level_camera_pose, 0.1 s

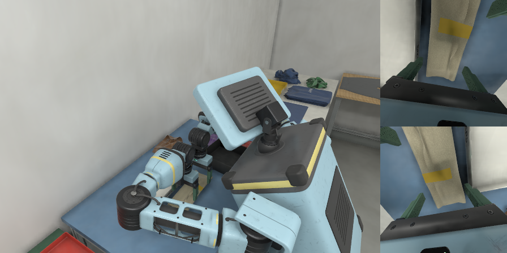R 33 776 884, -1 100 -2, -84 0 54, 97. L -30 777 784, 0 100 0, 84 0 -54, 97. Base. Camera 821, 0 50 86, 100 1 0
R508694471499600498416500554097 L492694446500600500584500446097 B500500500

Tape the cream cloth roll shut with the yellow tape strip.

R508695471500600498416500554097 L492695446
